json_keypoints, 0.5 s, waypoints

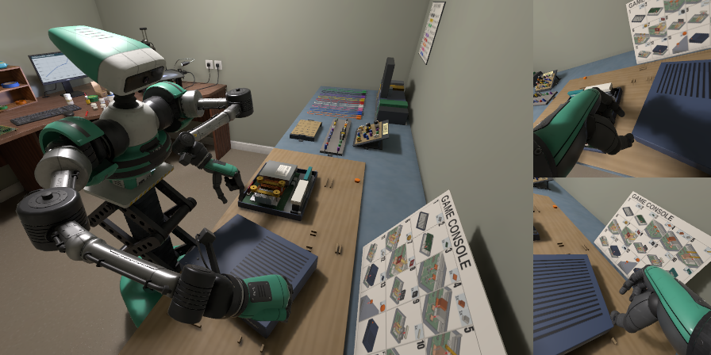R 679 -349 128, 0 30 -95, 86 48 15, 20, tips 15 23 124, 15 72 125, 7 43 74, -10 40 66, -22 39 59. L 452 -64 131, 24 -17 -96, -88 -45 -14, 20, tips 15 -22 125, 15 -72 126, 6 -43 74, -10 -40 66, -22 -39 60. Base. Camera 776 -645 644, -28 78 -55, 94 33 -1
{"right": {"points": [679.0, -384.8, 242.8, 661.8, -358.3, 125.4, 696.3, -339.1, 131.4], "thumb": [14.6, 22.5, 124.1], "index": [15.2, 71.6, 125.2], "middle": [6.6, 43.4, 73.9], "ring": [-10.2, 39.9, 65.9], "little": [-21.6, 39.4, 59.3]}, "left": {"points": [423.3, -43.4, 245.8, 434.5, -73.1, 128.3, 469.9, -55.1, 134.0], "thumb": [14.6, -22.2, 124.5], "index": [15.1, -71.6, 125.5], "middle": [6.4, -43.2, 74.1], "ring": [-9.8, -40.4, 65.9], "little": [-21.6, -39.0, 59.6]}, "base": [0.0, 0.0, 0.000]}

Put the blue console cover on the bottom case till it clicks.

{"right": {"points": [663.3, -402.9, 238.6, 646.1, -376.8, 121.0, 681.4, -358.5, 126.8], "thumb": [14.8, 22.5, 124.0], "index": [14.3, 71.0, 125.0], "middle": [6.5, 43.6, 73.5], "ring": [-10.3, 39.8, 65.9], "little": [-20.9, 39.5, 58.8]}, "left": {"points": [429.4, -43.7, 239.4, 441.4, -72.5, 121.8, 476.7, -54.2, 127.8], "thumb": [14.7, -22.1, 124.6], "index": [14.7, -70.9, 125.4], "middle": [6.4, -43.3, 74.3], "ring": [-9.8, -40.4, 66.1], "little": [-21.2, -39.1, 59.1]}, "base": [0.1, 0.1, -0.001]}
